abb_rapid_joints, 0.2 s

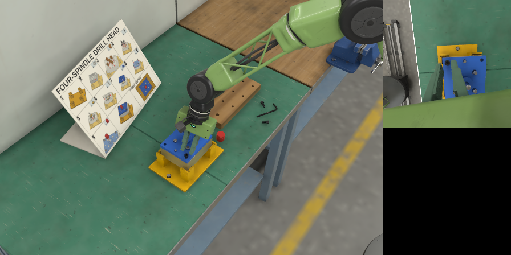R joints -13 46 91 30 36 -99, 941 275 135, 11 33 -94, 99 -4 10, 19. Torso joints 657. Base. Camera 586 1025 1202, 27 -60 -75, -91 -42 0
MoveAbsJ [-12.9,45.9,90.7,29.8,36.3,-99.0], vmax, fine, tool0;
g_MoveTo 18.7;
Set_torso [657.2];
Set_base [0.0,0.0,0.0];

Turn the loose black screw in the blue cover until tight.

MoveAbsJ [-13.8,46.2,89.4,23.0,37.7,-109.9], vmax, fine, tool0;
g_MoveTo 21.7;
Set_base [0.0,0.2,0.0];
